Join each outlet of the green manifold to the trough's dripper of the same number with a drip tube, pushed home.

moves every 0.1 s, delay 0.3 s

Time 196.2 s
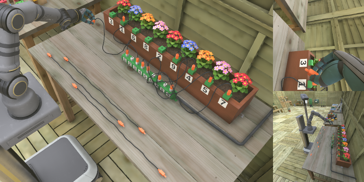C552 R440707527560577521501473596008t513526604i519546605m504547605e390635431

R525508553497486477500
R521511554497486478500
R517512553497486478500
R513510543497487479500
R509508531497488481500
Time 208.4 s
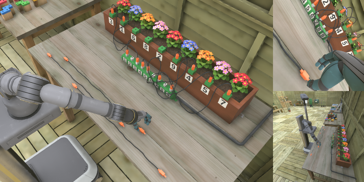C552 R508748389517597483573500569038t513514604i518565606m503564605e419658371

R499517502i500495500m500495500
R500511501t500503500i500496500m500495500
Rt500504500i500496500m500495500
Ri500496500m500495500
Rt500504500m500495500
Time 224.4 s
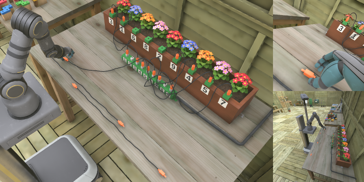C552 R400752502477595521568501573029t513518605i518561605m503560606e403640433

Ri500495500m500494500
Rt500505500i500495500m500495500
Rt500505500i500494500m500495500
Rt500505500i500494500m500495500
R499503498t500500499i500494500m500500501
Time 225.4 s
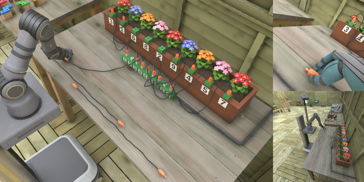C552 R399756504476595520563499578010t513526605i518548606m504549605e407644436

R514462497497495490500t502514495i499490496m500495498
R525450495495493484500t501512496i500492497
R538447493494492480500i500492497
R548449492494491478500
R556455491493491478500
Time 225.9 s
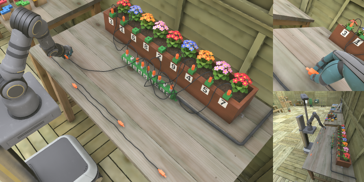C552 R401749503482597517560497580008t513528604i517549605m504549605e402640433

R561461489493490477500
R563464489493490477500t501514496i499491497
R564467488493490477500t502515495i499490496m500495498
R565468488493490477500t502517494i499489496m500494498
R565469487493491477500
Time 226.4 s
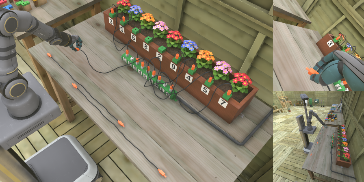C552 R422731499510599508547488587008t513528604i518549605m504549605e387631422

R566469487493491476500
R565469487493491476500
R565469488493490476500
R565470490494490477500
R566472496494490477500
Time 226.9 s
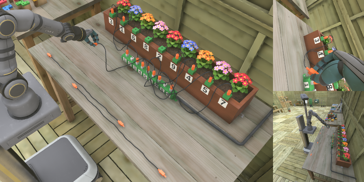C552 R448718495540591503530484594008t513528604i517549605m503549605e387630419

R566475504494490477500
R563481519493490477500
R559488533493491477500
R549497547493491476500
R539505557493490476500e528533545
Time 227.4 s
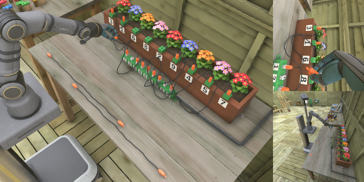C552 R475706494567574503512486598008t513528604i517549605m503549605e395632418

R530510563493490476500
R523513564494490476500
R516513554494490477500
R510511541495491480500
R505506525496494486500
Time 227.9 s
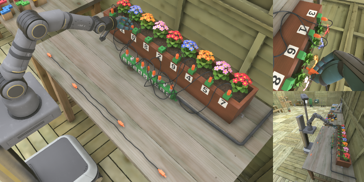C552 R493705511585553506497493600008t513528604i517549605m503549605e407642432

Rt500514495i500490496
R500501505t500511496i500492497m500495497
R500500501500499498500
hold
Rm501496498
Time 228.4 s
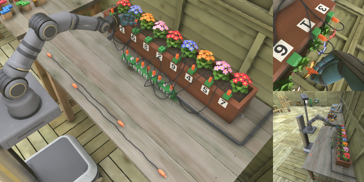C552 R498708527594532512486502599008t513528604i517549605m503549605e411653444

hold
hold
hold
R500509500500501499500
R499517500500501498500
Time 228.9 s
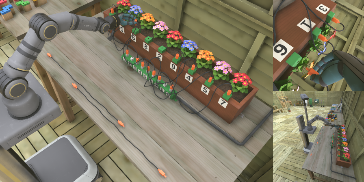C552 R498708527594530513486502599008t513527604i518548605m504549605e411654444

R499520500
R500517499501500499500
R500514499502500500500
R500511499503500500500
R500508499
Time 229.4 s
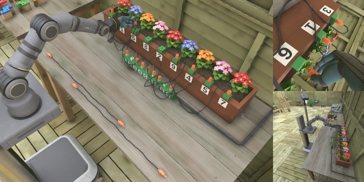C552 R497712527595529512486502599008t513527604i518548605m504549605e411656446

hold
Rt502514496i499492497m500495498
Rt502515495i499491497m500494498
Rt503517494i499490496
Rm500494497
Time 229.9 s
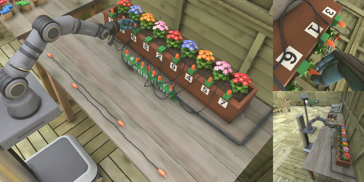C552 R497715527595528513486499599008t512527604i518548605m504549605e412658446

R501502499501500501500t504520493i500488495m500493497
R502504499503500501500t505529487i500482492m500489495
R503507499506500501500t505530486i499481491
R503510498506500501500
R503513498505500501500
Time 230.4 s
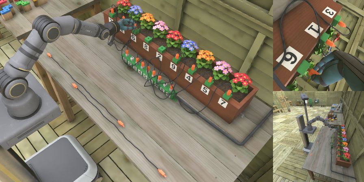C552 R497716527595528513486499599008t512528604i517548605m503549605e413658446

R503515497504500501500
R503516495
R504514494502500501500t508529486m502488494
R505515493501500502500
R505514493t508529486m502489495
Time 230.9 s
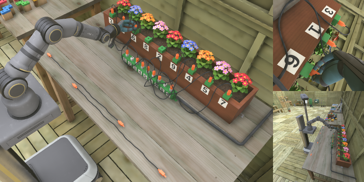C552 R497718527595527516486491599007t509529604i520547605m502549605e415660446

R505514493
R504508496497501502500
R502502500494501501500
R501499502490501501500
R501498502488501500500
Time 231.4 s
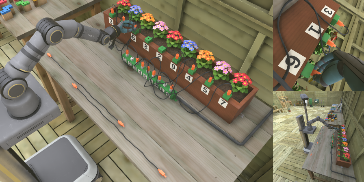C552 R497718526595526518485487598007t508531603i519549605m504551606e416660446

R501498502
R501499501494500500500
hold
hold
Rt505528486m500490495
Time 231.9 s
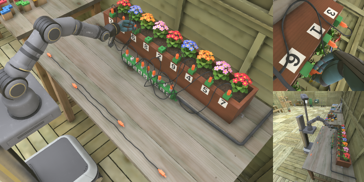C552 R497718527595528513487498599007t510530604i520549605m504550606e413659447

hold
Rt503522491i497485494m500492497
Rt501508498i499495498m500497499
Rt500499500i500501500m500501500
Rt500499500i500501500m500501500
Rt500499500i500502500m500502500
Rt500499500i500502500m500503500
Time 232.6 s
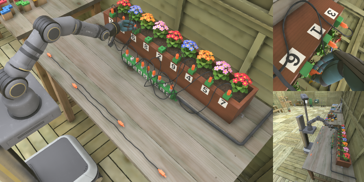C552 R497718527595529513486500599009t510528604i520549606m504550606e413659447

Rt501495500i500506500m500506500
Rt502489500i500513500m500510500
Rt502487500i498514500m500511500
Rt502491500i498510500
Ri498504500
Rm499502499
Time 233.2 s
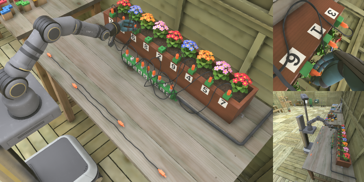C552 R498718527595529513486500599017t510524604i520554606m504555606e413659447

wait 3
R500499499
R499499499
hold
R497499499
R490497498
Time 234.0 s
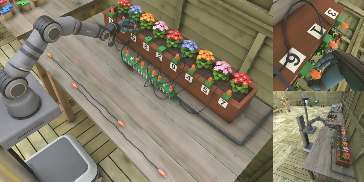C552 R497718527595529513486500599039t512514604i518565606m503565605e413659447

R480494495
R466489487501502503500e481472489
R455486478503504507500
R450483468505506513500
R449482462506508518500
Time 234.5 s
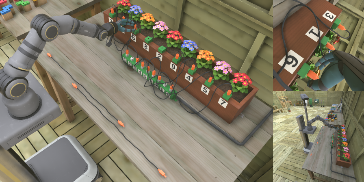C552 R493717526595529513486500599039t512514604i518565606m503565605e411656447

R449484459507510521500
R448488460507511522500
R444495466508511523500
R440501473508511523500
R438507482508511524500
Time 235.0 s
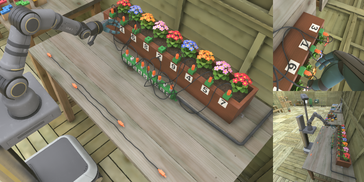C552 R474711513588546507496491600039t512514604i518565606m503565605e400641436

R437511489508511524500
R437515496508511524500
R437518500508511524500
R437520503508511523500
R438520504507510523500
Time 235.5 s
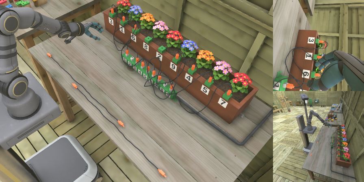C552 R452712504573569502513483598039t512514604i518565606m503565605e387632425

R438521504507510523500
R439520504508510523500
R439521504508511523500
R439521504508511523500
R439522504508511523500
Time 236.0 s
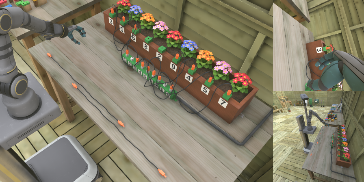C552 R426720505548588502533480592039t512514604i518565606m503565605e382630423

R440524503508510523500
R442528503508510523500
R445532502508510524500
R450538501508511524500
R457542500508511523500
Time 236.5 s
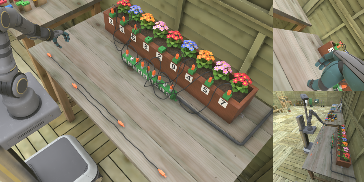C552 R398731507516598508554484583039t512514604i518565606m503565605e379631426

R469539498508510522500
R481531498507509520500
R491519498505506515500
hold
R499503499
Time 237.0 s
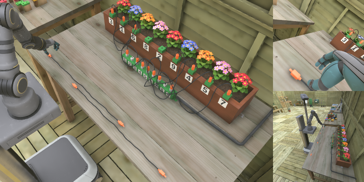C552 R379746507487598518568495573039t512514604i518565606m503565605e379635436

hold
hold
hold
R494505507t500503500i500496499m500498500
R489510513t500505500i500494499m500496500
R487514515500501500500t500505500m500496500
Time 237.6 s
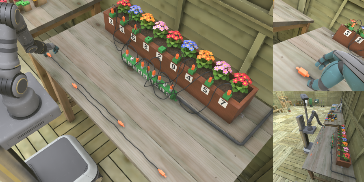C552 R377749507478595522571500570039t512514604i518565606m503565605e382637439

R490516511t500504500i500496500m500496500
R494515506t500504500i500496500m500496500
R497514503t500504500m500496500
R499510501t500504500i500496500m500496500
Rt500504500m500496500
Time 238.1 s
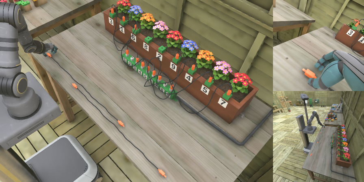C552 R373753511479595522572500570029t513518604i518560605m503561605e381641445

Rt500504500i500497501m500497501
Rt500504500i500496500m500497501
Rt500504500i500496500m500497501
Rt500504500i500494500m500496501
Rt500504500
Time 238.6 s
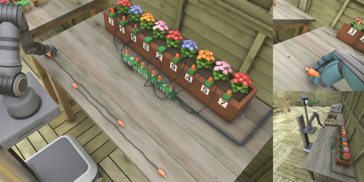C552 R373756512479595523572499569019t513524604i518555605m503557604e382644448

Rt500501500i500498500m500496501
R499502498t500499500i499500500m500496501
R499494498498499499500m500495500
R501485498497497496500m500495500
R509472497495494491500m500495500
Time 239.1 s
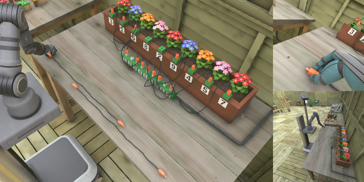C552 R373756512479595523572499569012t513527605i518550606m504554605e382644448

R519463495493491486500m500495500
R529462492491488483500t500506498i500495498m500499499
R538468489490487481500t501513496i500491497m500499498
R544476486489486481500t501518494i500489496m500497497
R548482485489485480500t501517494i500489496m500495497
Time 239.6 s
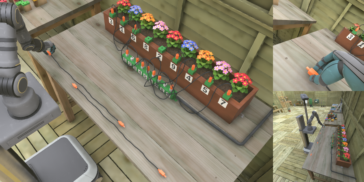C552 R375749511486597517568497573011t513525605i517551606m504548606e379639442

R551487484489485480500
R552491484490485481500t502516495i499489496
R552493483490484481500
R551494483490484481500
R552494483490484481500
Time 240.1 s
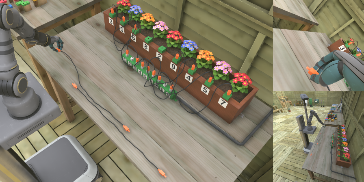C552 R392740506511599504551491586008t512528604i519549605m503549605e379633432

R552494483490483482500
R552494483490483482500
R552495482491482483500
R552495482491482483500
R552495482492481483500
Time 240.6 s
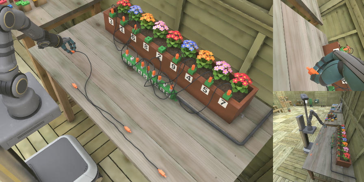C552 R412737500534594496531493595008t512528604i518549605m503549605e382632428

R551495482492481484500
R551495482492480484500
R552495482493480484500
R552495482494479485500
R553495482495478485500
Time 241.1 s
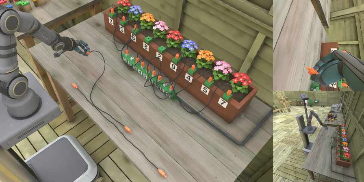C552 R435734493558581498503501600008t512528604i518549605m503549605e387632426

R553495481495477486500
R553495482497477487500
R553496483498476487500e537512481
R554497487501476488500t503516494
R555498492503476489500
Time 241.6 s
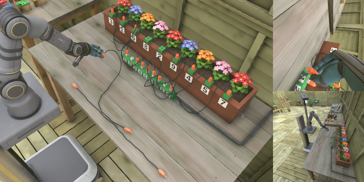C552 R457732486573568511476511596008t512528604i518549605m503549605e398634422

R554500500506476490500
R552503509509477491500
R546506519513479492500
R539508526516481493500
R528508526518485494500
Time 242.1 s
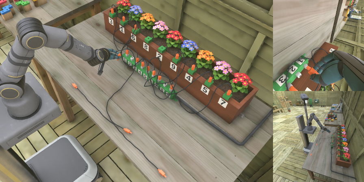C552 R478730484576555536449516584008t513528604i518549605m503549605e413641416

R518507522518488495500
R509504514514493497500
R504502507
R502500502504499499500
hold
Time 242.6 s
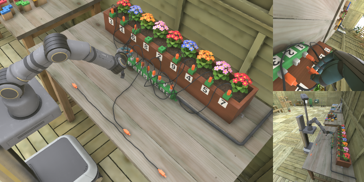C552 R493732494567538563430505571008t513528604i518549605m503549605e430658418

hold
hold
hold
hold
R499500500
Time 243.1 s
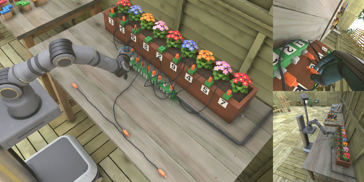C552 R494732495566532568428501569008t513528604i518549605m503549605e432662417

hold
hold
hold
R499510500500500494500
R499519500501500489500
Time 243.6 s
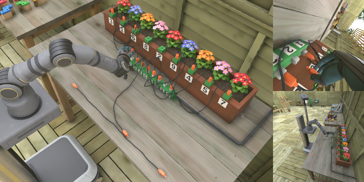C552 R494733495566532568428501569008t513528604i518549605m503549605e432662417

R499522499501500489500
R500518499
R500514499501500498500
R500511500502500501500
R500508500
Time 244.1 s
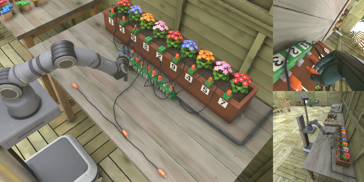C552 R493736495568527568428505569008t513528604i518549605m503549605e434665417

hold
hold
hold
hold
hold
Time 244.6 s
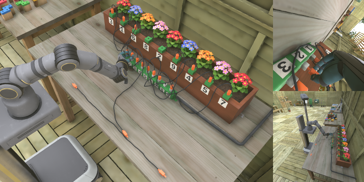C552 R493740495569523569428506569008t512528604i518549605m503549605e435668417

R500496499499500500500
R500493498498500499500
R499493497
R499495497t503516495i499487495
R499502497499500499500
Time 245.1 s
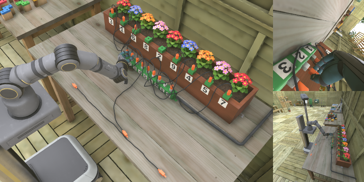C552 R493741495569523569428506569008t512528604i518549606m503549605e435668417

R500506499
R500507500
hold
hold
hold
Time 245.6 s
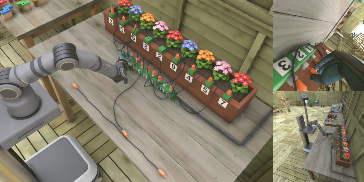C552 R493740495569523569428508569008t513528605i518549605m503549604e434667417

R501504499
hold
R501503499
R501499500
R501495500
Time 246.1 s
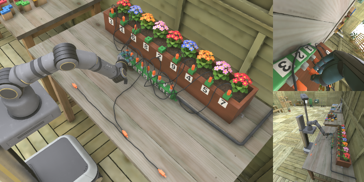C552 R493740495569523569428508569008t512528605i518548605m503549604e435667417

R501496501
R501498502
R501503502
R501507502
R500507501
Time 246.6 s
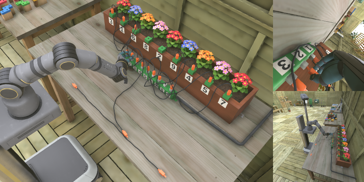C552 R493739495569524568428508569008t513528605i518548605m503548604e434666417

R500506500
hold
Rt506517494m501495499
hold
hold
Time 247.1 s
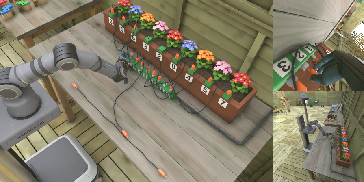C552 R493740495569523569428508569008t511528605i518548605m503549604e435667418

R501498499
R501492499
R501482499
R501475500
R500478500
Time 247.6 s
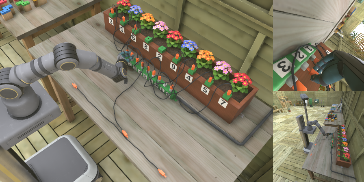C552 R493740495569523569428508569008t511528605i518548605m504549605e435667418

hold
hold
hold
hold
R500508500498501498500
